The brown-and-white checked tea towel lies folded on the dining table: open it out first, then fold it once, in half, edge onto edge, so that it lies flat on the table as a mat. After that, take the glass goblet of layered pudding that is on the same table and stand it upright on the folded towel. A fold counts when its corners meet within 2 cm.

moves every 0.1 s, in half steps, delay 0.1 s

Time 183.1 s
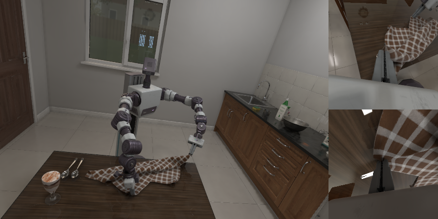C522 R494713433524597500497500600002e457628489 L578683501467558426409500541002e595623616

hold
hold
R498506505
hold
R498504505
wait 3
R496484511
R496468518
R494448523
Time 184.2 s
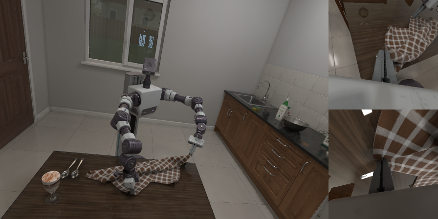C522 R494711433523597501497500600002e456627489 L578683500466558426409500541002e595623616

R491440527
R493454521
hold
hold
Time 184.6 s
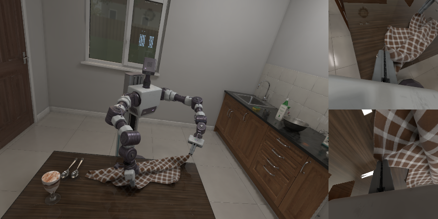C522 R492702437524597500497500600002e447621489 L578683501467558426409500541002e595623616

hold
hold
hold
R493480508492506479500 L497482504497498499500
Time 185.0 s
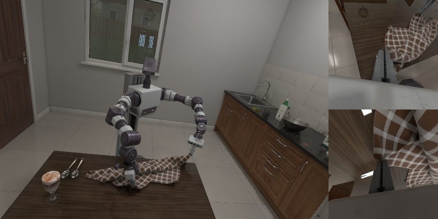C522 R492702437523597501497500600002e447621489 L578683500466558426409500541002e595623616

R487462513485514461500 L496466504495498498500
R471438514481520445500 L490448507492498497500
R469422518479518441500 L488436508491500496500
R463408521481516440500 L493428508491498496500
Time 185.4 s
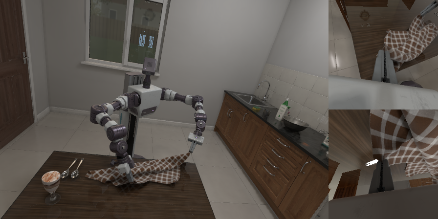C522 R489695438547587488508510599002e422625494 L577676501468556423408503540002e596621618

R462400526484516441500 L493424508492498497500
R456392529486514440500 L490418507492498497500
R451386531487512437500 L488412508492500497500
R443380533488510436500e400530604 L487406509492500497500
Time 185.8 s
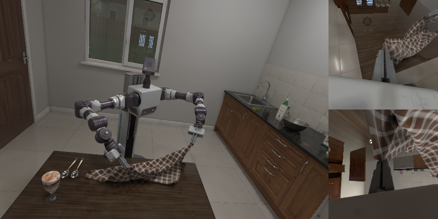C522 R481675443574560471524516596002e392630511 L575661502471552420408507538002e597614623

R439378535488510436500e418546599 L487402509490498498500
R437376536488508436500e436558595 L487404511492498497500
R434376538490506440500 L487404509492498497500
R431380537494506461500 L487406509491498496500
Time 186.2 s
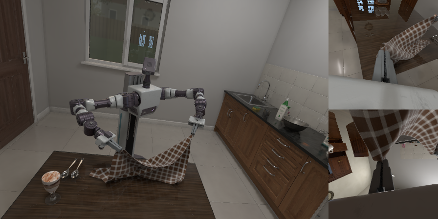C522 R469651450590522462536512592002e374638532 L572642504472548417408510537002e597604627

R432388538498506487500 L486410512491498496500
R432392538502504504500 L486412512491498496500
R432398538502504508500e481464534 L486416512491498496500e484456513
R431406537502504508500e483462529 L487422509490498494500
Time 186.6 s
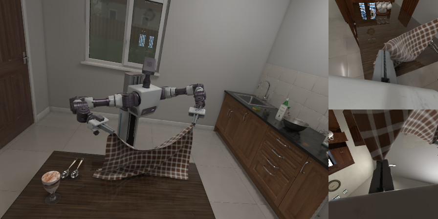C522 R456630458590514458541509591002e368638545 L570624505475543413407515534002e595596631

R433410536503506510500e485454528 L487426509490498494500
R435416535504506509500 L487432509491498496500
R441422534504506507500 L487438511493498495500
R444430530504506507500e496452522 L489442510493498495500
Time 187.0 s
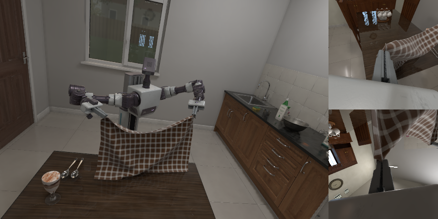C522 R443613465587520455544510589002e365630551 L567610507478539411407520532002e592588633

R447434529502506508500e497450521 L489444510491498496500
R451440527502506508500e498448523 L491452509491498496500
R453444526502506508500e498446528 L491454509490498494500
R462456523502506508500 L493464508490496494500
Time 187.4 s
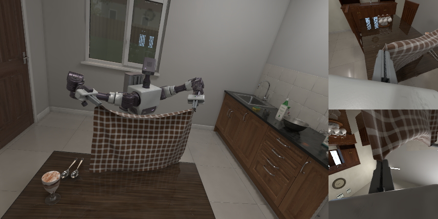C522 R433600470584526452547510588002e364620557 L565600508480534408408525530002e590584636

R474470515502506508500 L494474505491496496500
R487484509503504505500 L497486504
hold
hold
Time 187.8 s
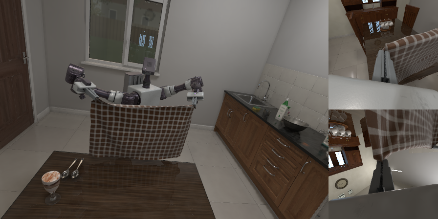C522 R428595473581531450550511586002e364611561 L564595508483531406408529527002e590582637

hold
hold
hold
hold
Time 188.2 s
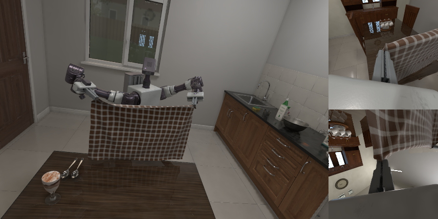C522 R428595472581530450549511586002e364611561 L564595508482531406408528527002e590582637

hold
hold
hold
hold
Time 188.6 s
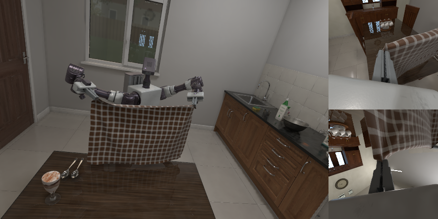C522 R428595472581530450550511586002e364611561 L564595508482531406408528527002e590582637

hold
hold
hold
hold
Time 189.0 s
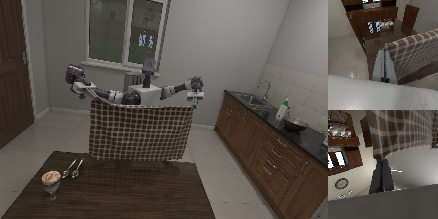C522 R428595472581530450550511586002e364611561 L564595508482531406408528527002e590582637

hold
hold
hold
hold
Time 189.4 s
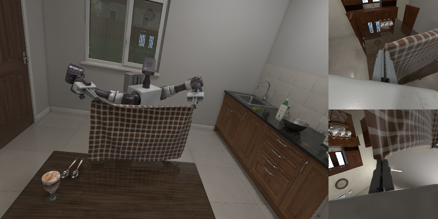C522 R428595472581530450550511586002e364611561 L564595508482531406408528527002e590582637

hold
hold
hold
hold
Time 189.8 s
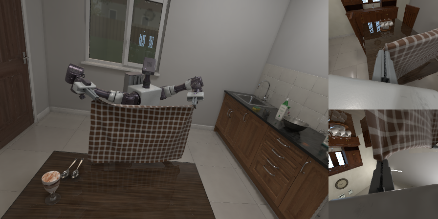C522 R428595472581530450550511586002e364611561 L564595508482531406408528527002e590582637

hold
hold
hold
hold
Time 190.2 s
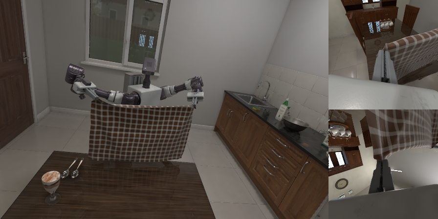C522 R428595472581530450550511586002e364611561 L564595508482531406408528527002e590582637

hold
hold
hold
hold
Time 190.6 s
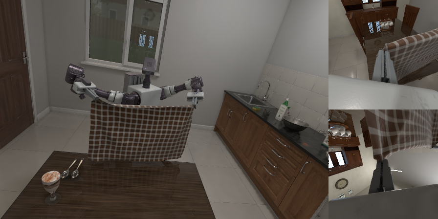C522 R428595472581530450550511586002e364611561 L564595508482531406408528527002e590582637

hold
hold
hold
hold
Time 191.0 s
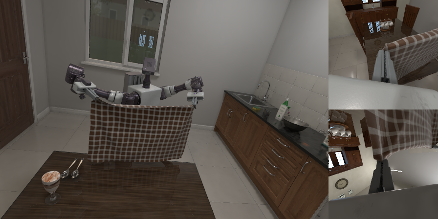C522 R428595472581530450550511586002e364611561 L564595508482531406408528527002e590582637

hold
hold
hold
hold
